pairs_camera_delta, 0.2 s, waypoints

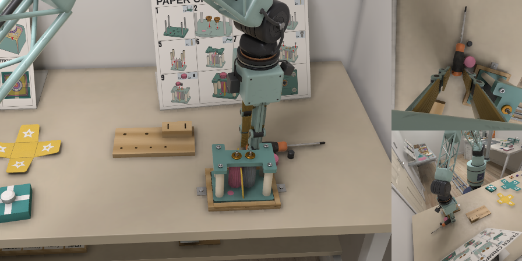R 131 35 1278, 0 78 63, 20 62 -76, 43. Base. Camera 869, 0 -77 -63

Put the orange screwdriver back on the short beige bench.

position x=+0 y=+2 z=+2 rotation rx=+0.1 ry=+0.1 rz=-0.1 | base forward=+0 left=+0 turn_left=+0.0
